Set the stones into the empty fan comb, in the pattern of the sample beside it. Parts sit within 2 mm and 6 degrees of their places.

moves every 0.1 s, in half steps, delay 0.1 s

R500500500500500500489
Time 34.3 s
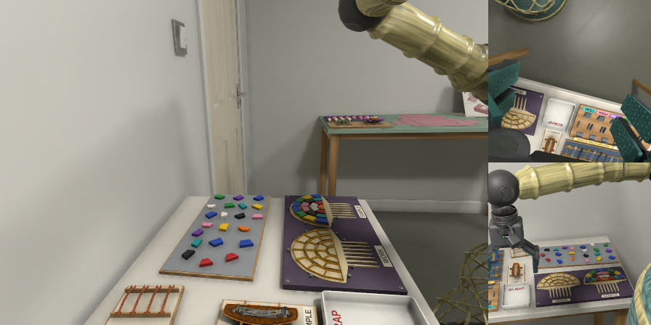C517 R594518324500600500485500401112e574464443

R487502509500498500500
R466504520500496500478
R439512535500494500500
R416522548500492500487
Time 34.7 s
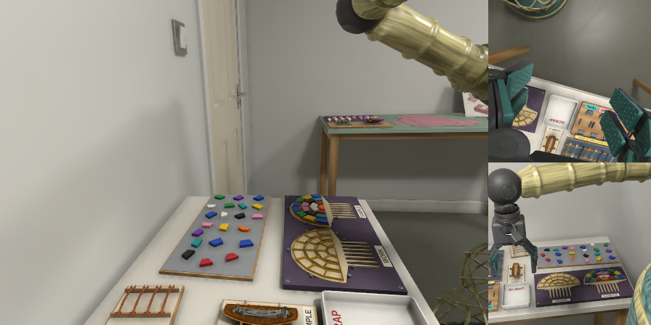C517 R589519327500600500487500401090e573465446

R404530557500490500500
R399534559500490500487
R401536558500490500500
R402538556500488500488
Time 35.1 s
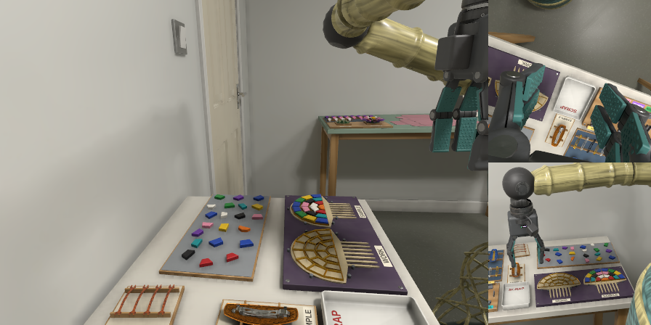C517 R568526339500600500494500400068e569472458

R401542558500488500500
R401544558499490502487
R401546558501490502500
R401548558501490502487
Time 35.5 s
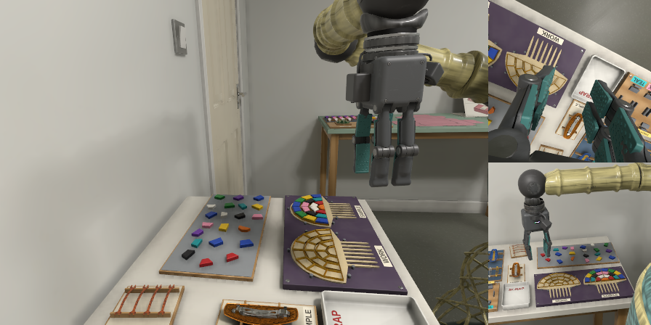C517 R546535351501600500502500400045e566481469

R402550556499490502500
R399554557499490502488
R399558557499488502500
R402560556502488501500
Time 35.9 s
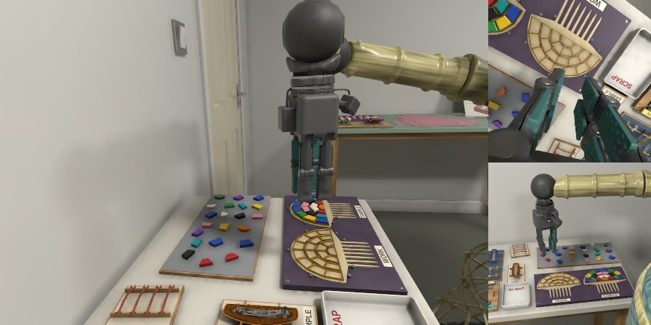C517 R524546363501600500510500401024e564489477

R399560557502490501500
R401564558499490502500
R416558548499490502500e495542505
R441546534e496536501
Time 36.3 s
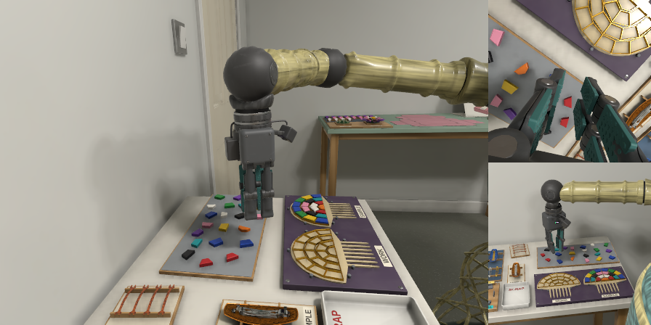C517 R503560375501600500518500402024e563498480

R469524514501496502500
R489506503
R501500498499500502500
hold
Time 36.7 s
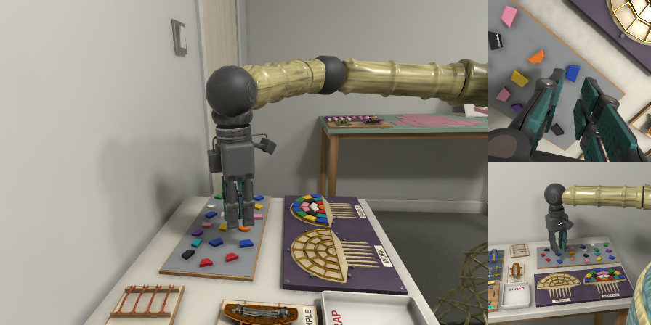C517 R496564379501600500521500402024e562503479

hold
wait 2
R501498498
hold
R501498498
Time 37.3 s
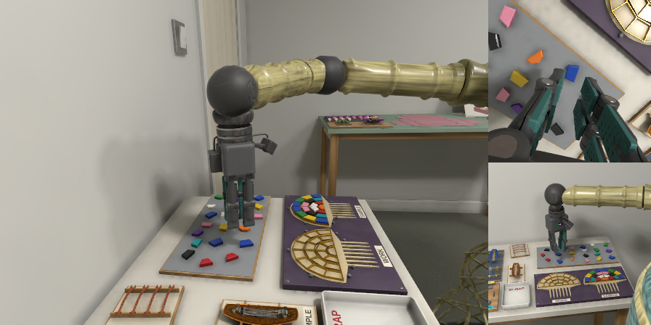C517 R497564378500600500521500402024e562503480

hold
hold
R500520500
R498540499
R496546499
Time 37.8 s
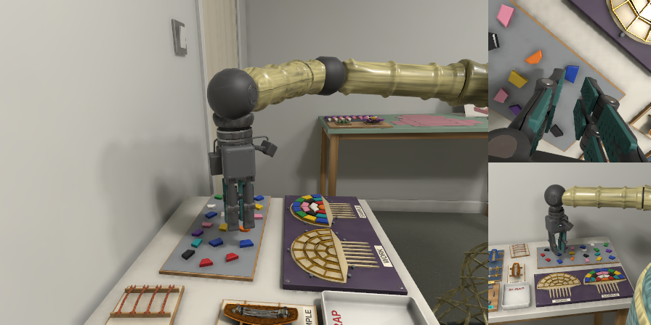C517 R497567378500600500521500402024e562504479

R496538501
R499522502
hold
hold
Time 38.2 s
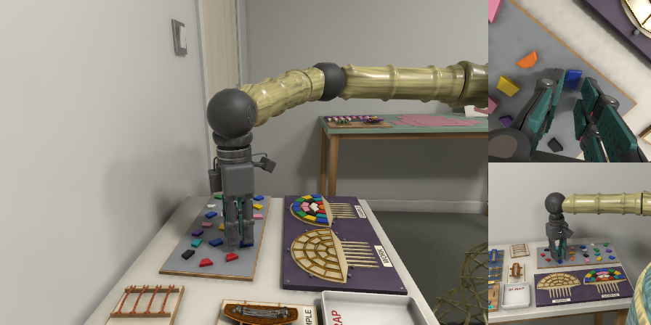C517 R496574378500600500521500402024e562508479

hold
R498508499
R498514499
R501516498
R501510498
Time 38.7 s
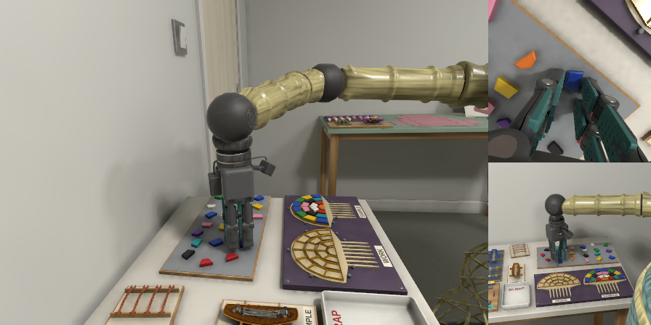C517 R496576378500600500521500402024e562509479

R500504500
hold
R500500500500500500490
hold
hold
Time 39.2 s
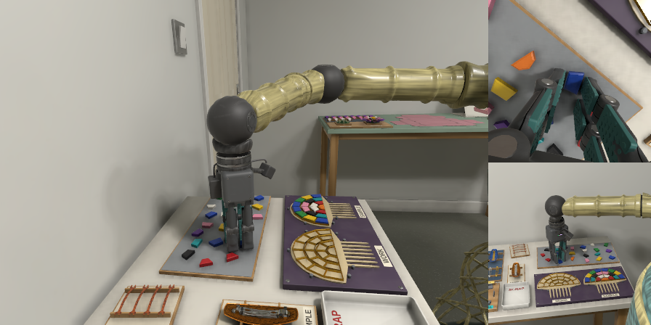C517 R496577378500600500521500402024e562510479

hold
R500496500
R500486500
R505474497
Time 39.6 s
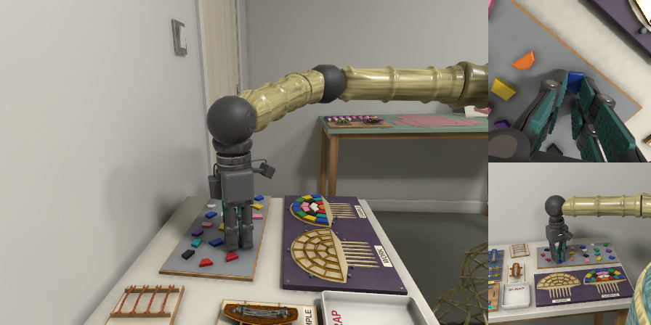C517 R496576378500600500521500402017e562510479

R520474487500508500500
R537480473502516501500
R560484456502526501500
R577484444500534500500
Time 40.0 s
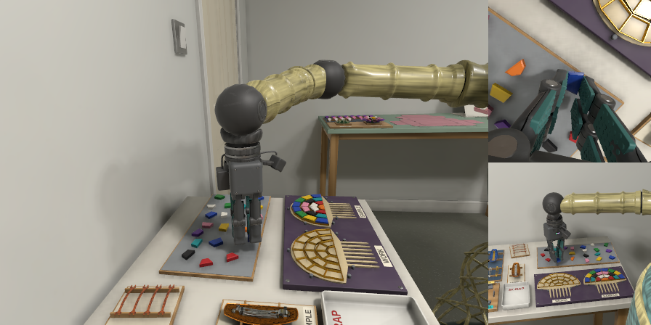C517 R501571374500600500512500401017e562507479

R585488440500536500500
R585494438498536499500
R586502436499536498500e497500472
R583508440501536498500
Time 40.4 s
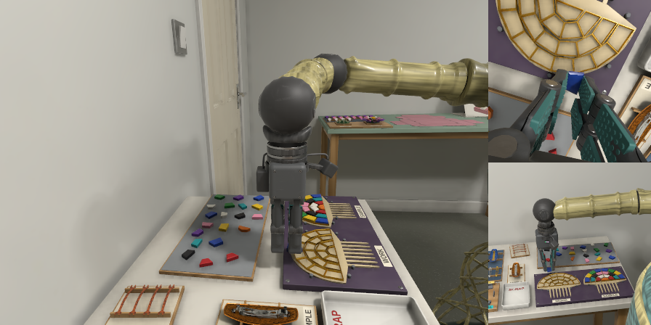C517 R520570362499600500485500401017e562502475

R563510453500528500500
R541510470498518499500
R520506487499508498500
hold
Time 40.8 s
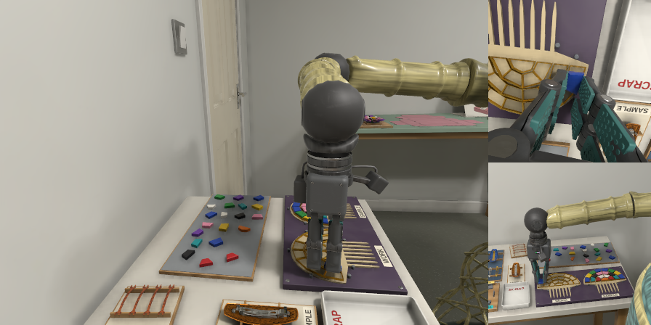C517 R532572353500600500468500405017e562502470

R500500500500500500500
R500500500
hold
R498506499
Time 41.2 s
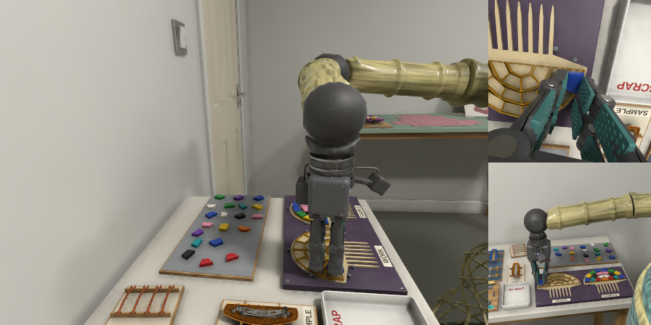C517 R532572353500600500468500405017e562503469

R499512498
R501512498
R500508500
R500506500
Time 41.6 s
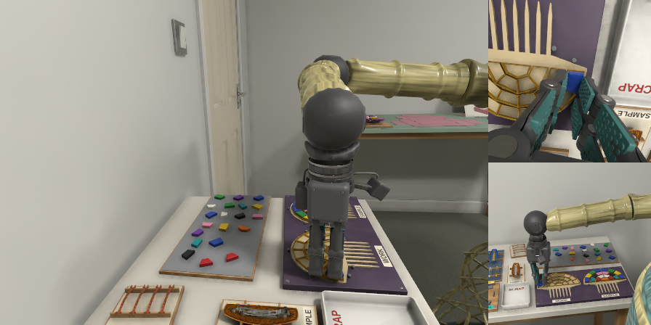C517 R532574352500600500468500405017e562504469

R500504500500500500510
R500500500500500500504
hold
R500488500
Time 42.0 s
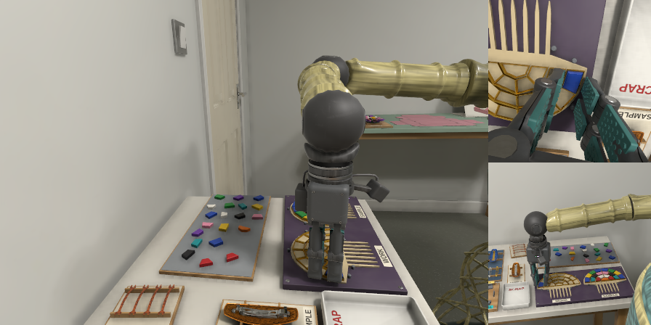C517 R532575353500600500468500405021e561504469

R499476504500504500500
R486476519500524500500
R470486542500548500500
R450494567500576500500
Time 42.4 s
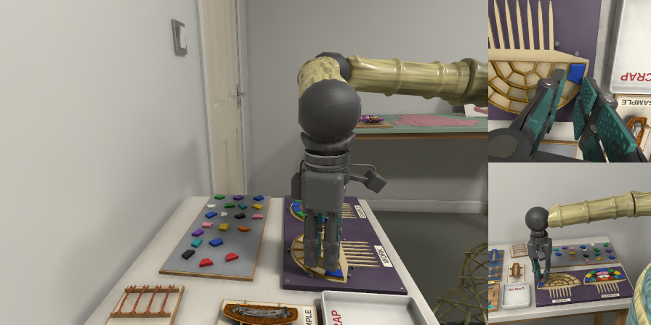C517 R530571355500600500456500410021e562502471

R439494587500598500500
R432494596500608500500e509494565
R430496595500610500500
R430498595500608500500
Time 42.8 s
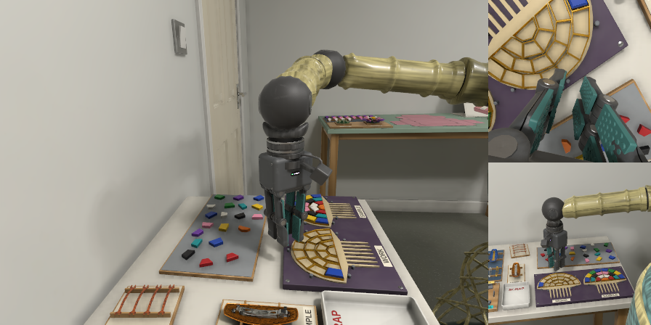C517 R516570374500600500407500462021e563499483

R430500595500610500500
R432502596500610500500
R430504597502610501500
R433506594502608501500e511498536
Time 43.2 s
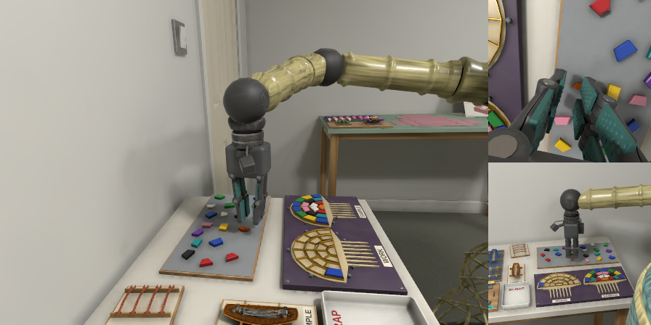C517 R501570394501600500409501543021e566498494

R433508594501610502500e509502534
R430512595501610502500e509504529
R434512590499604502500
R450512569500582500500
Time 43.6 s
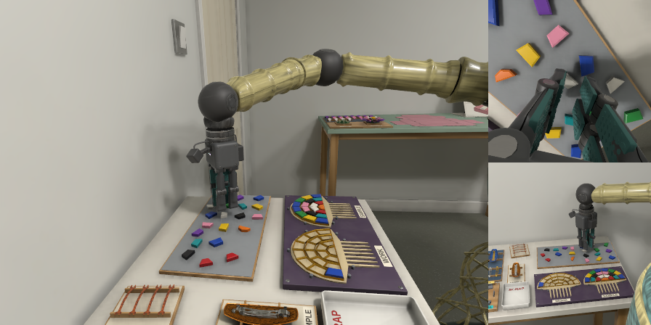C517 R485572415500600500469500595021e568498501

R466508547500554500500
R484506521502526501500
hold
hold
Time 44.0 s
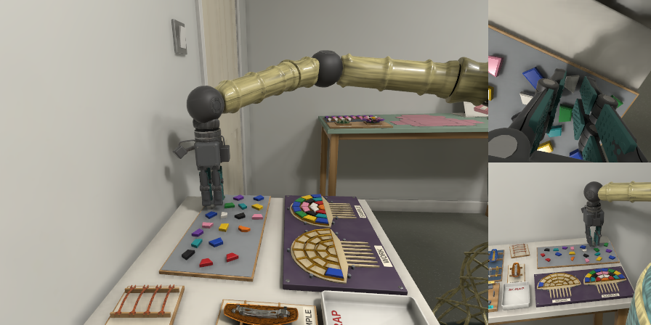C517 R479574423500600500504500600021e568499503

hold
R501506498499500502500
R501514498
R501516498
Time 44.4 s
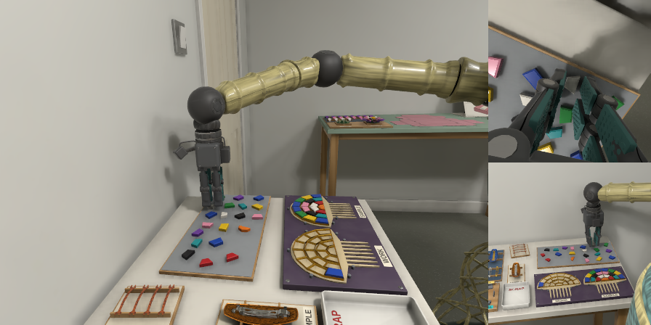C517 R479575423500600500504500600021e568499503

R501510498
R501504498
R500500500500500500490
hold
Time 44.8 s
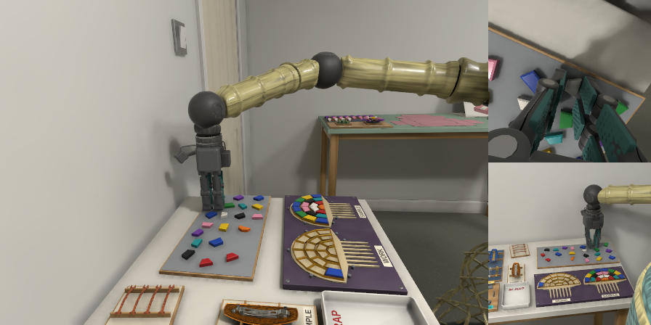C517 R479577423499600500504500600020e568500503

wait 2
R500498500
R500486500
R503474497
R519474482500490500500
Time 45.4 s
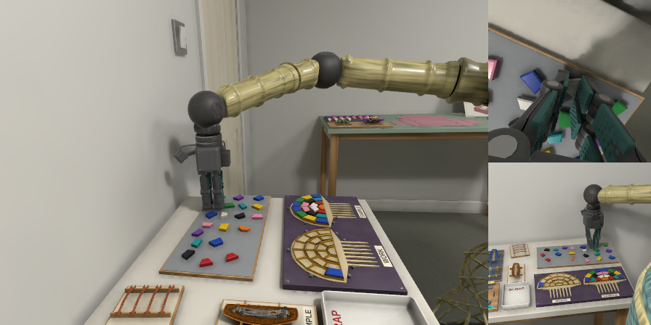C517 R479576423500600500504500600015e568500503

R539484463500478500500
R563488443500466500500
R580486427501456498500
R588488420501452498500
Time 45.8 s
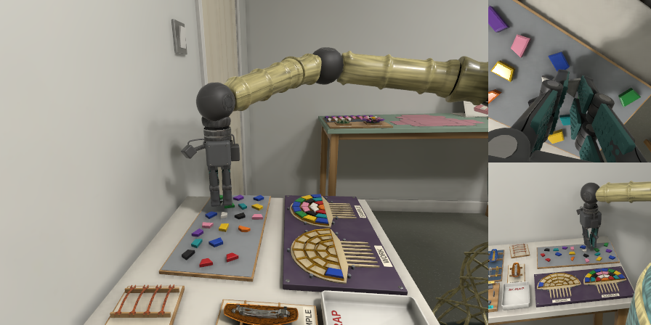C517 R487572416499600500489500599015e569496504

R591492417501452498500
R591496419501450498500e496498484
R589498419501450498500
R589500419499450498500
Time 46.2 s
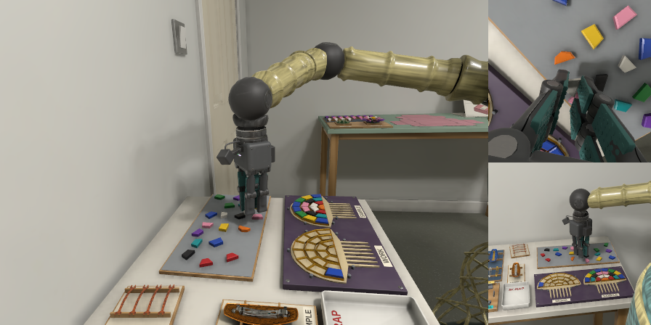C517 R506569399499600501454499589015e568493501

R589502419499452498500
R591506419500452500500
R586508422500454500500
R566508439499464498500
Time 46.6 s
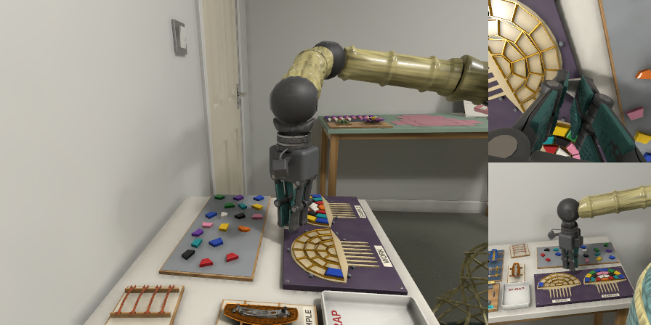C517 R526570382499600501425499566015e567492494

R544508462499476498500
R521506483500488500500
hold
hold
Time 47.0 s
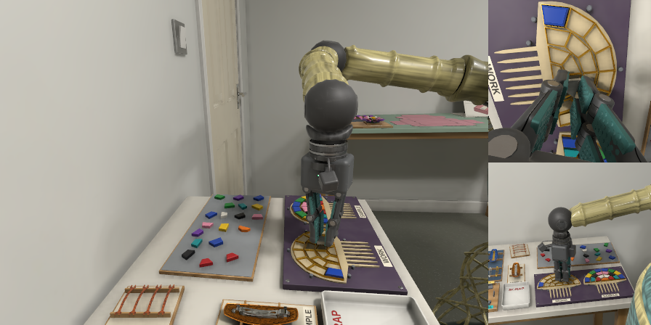C517 R537572373499600500414499550015e565493488

hold
hold
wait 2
R498500501
hold
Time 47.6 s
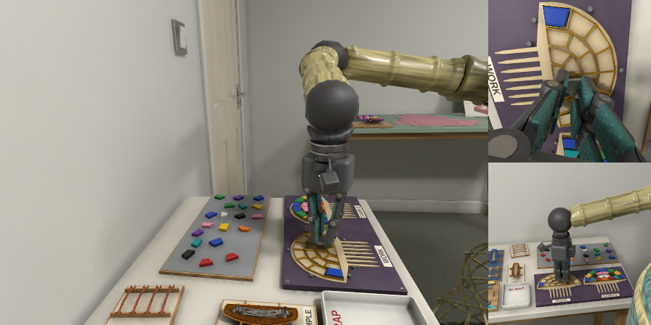C517 R537572373499600500414499550015e565493488

R500500500
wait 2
R499508502e498514501
R499514502e497518503
R499514502e498510499
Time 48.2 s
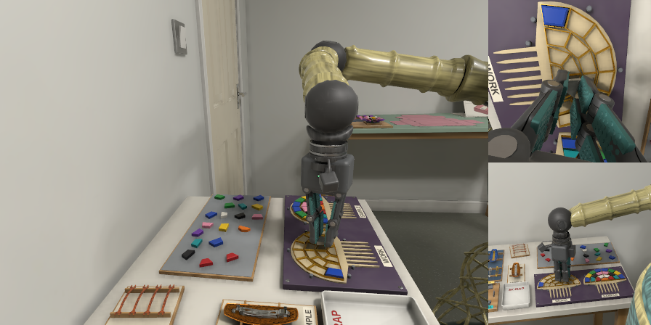C517 R536572373499600500414499550015e565494488

R500510500
hold
R500504500500500500510
R500502500501500498506
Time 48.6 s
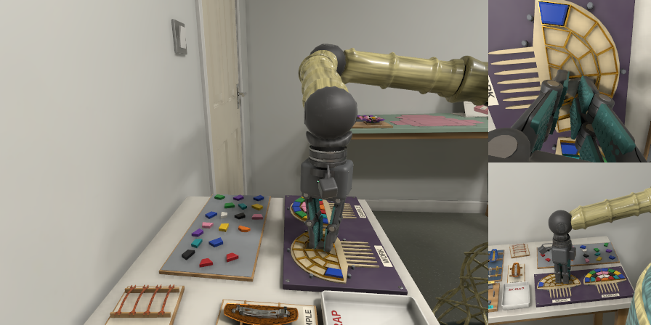C517 R536575373499600500414499550015e565495488

hold
hold
R500498500
R500488500
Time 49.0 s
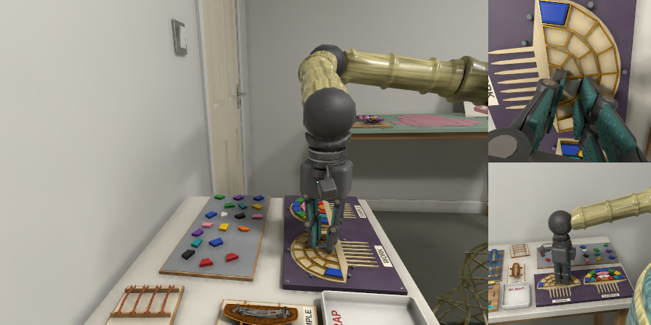C517 R536575373500600500414500550021e565495488

R496476499499502502500
R473476499499512502500
R443484497500524500500
R408492494501536498500
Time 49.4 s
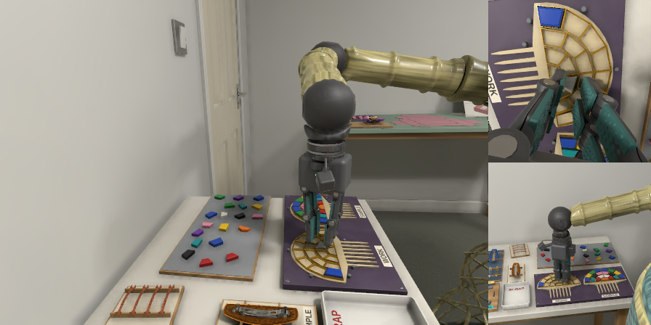C517 R534571373499600500415499553021e565493488

R384496491500546500500
R372506490499552502500
R375516493499550502500
R402520494499540502500
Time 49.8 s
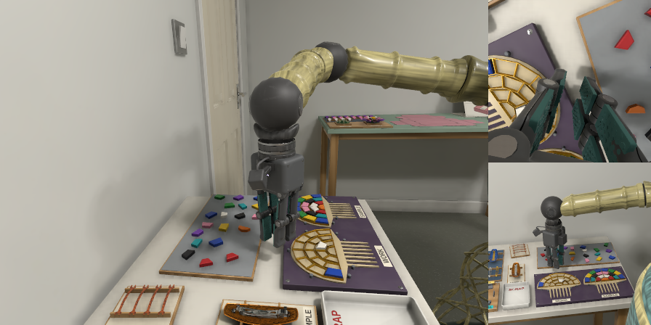C517 R511570371501600500437500577021e563495478

R435516497499526502500
R469510498499512504500
R492504500501504504500
R500500500
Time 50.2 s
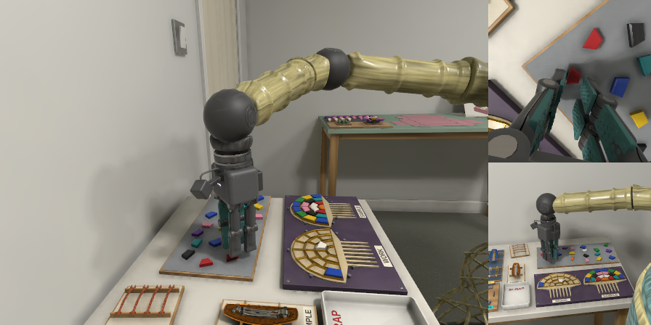C517 R496574370501600500454501589021e562500469

R500498500500500500500
hold
hold
R500508500
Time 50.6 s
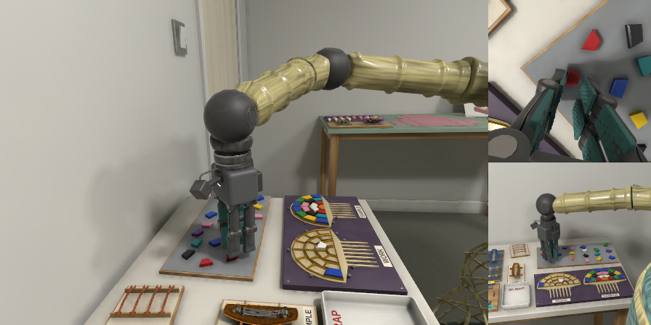C517 R496574370500600500455500589021e562499469

R498516499
R498516499
R500510500
hold
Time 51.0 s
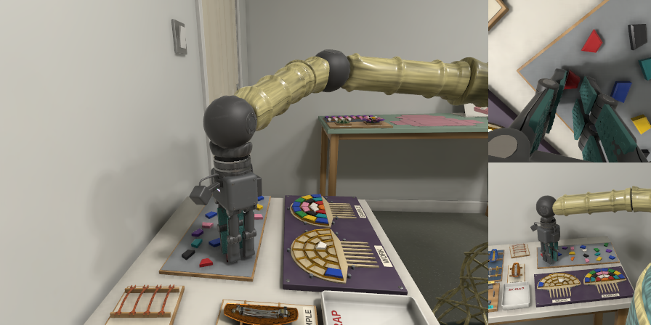C517 R495576370500600500454500589021e562501469

R500500500500500500491
hold
R501500498
hold
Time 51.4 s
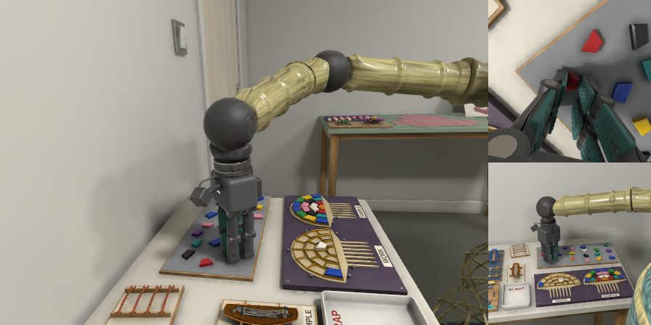C517 R495577370500600500454500589015e562501469

R500498500
R500486500
R504474499499502502500
R524472494499514502500
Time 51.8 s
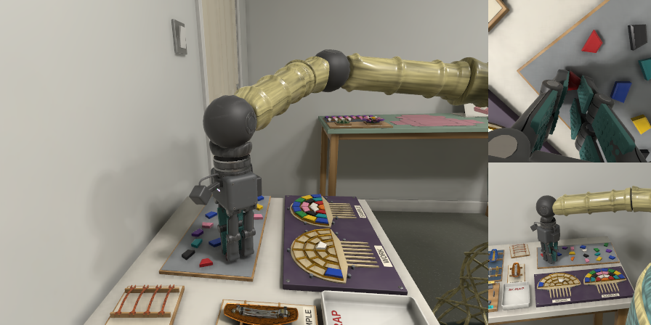C517 R495575370500600500455500589015e562500469

R546480490500530500500e503482518
R573484483501548498500
R595486478501562498500
R608488476500566500500
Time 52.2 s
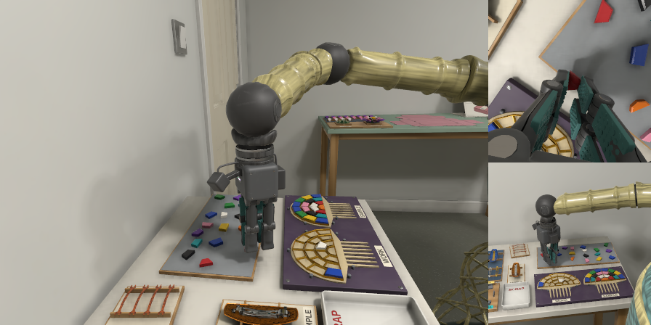C517 R507571367499600500480500598015e563496472

R608494476499568498500
R606502475499570498500
R604508477501566498500
R582510481501552498500
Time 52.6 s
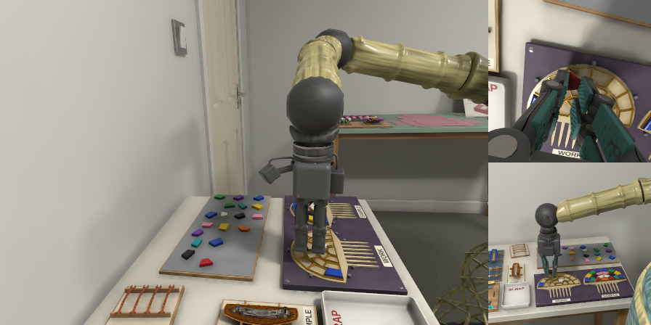C517 R530570362499600500531500595015e565487475

R553510488501534498500e501496496
R524506494499516498500e500502500
R509502498e500502500
hold
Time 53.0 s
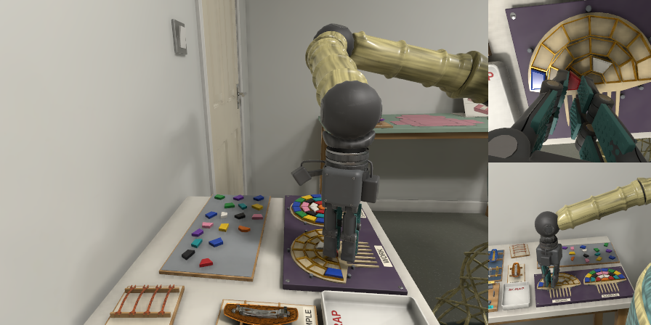C517 R540572361500600500550500586015e566483475

R500500500500500500500
R498502499
R500508500
R500512500
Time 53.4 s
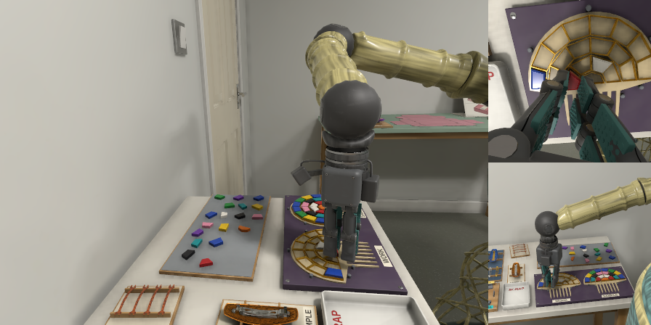C517 R540572360500600500551500586015e566484475

R500514500
R500510500
R500506500
R500502500500500500510
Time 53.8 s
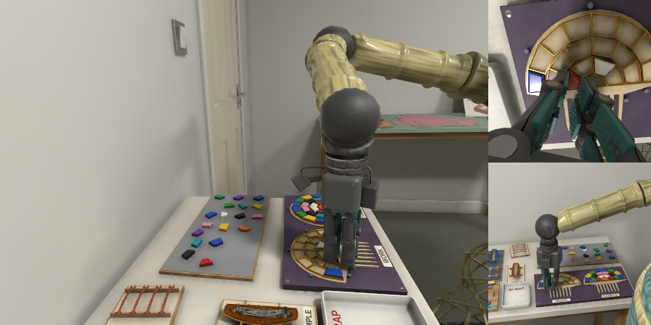C517 R540575360500600500550500586015e565485474

R500500500500500500509
hold
hold
R500498500
R500488500
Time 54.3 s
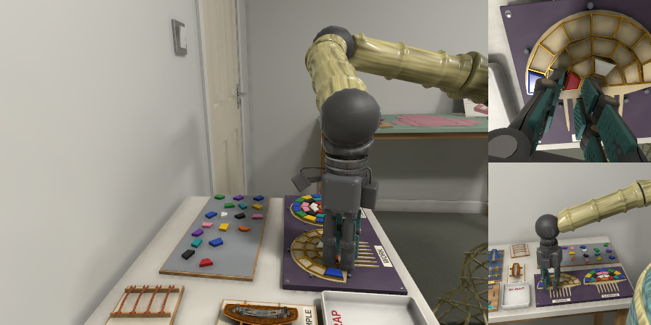C517 R540575360500600500550500586024e565485474

R497478503
R486478521
R469486545500502500500
R446492574
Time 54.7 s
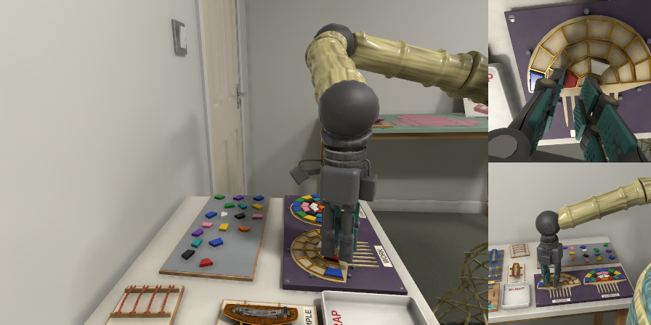C517 R538571363500600500550500586024e566483479

R430492595
R426494604
R426498604
R424500604502502501500e513516566
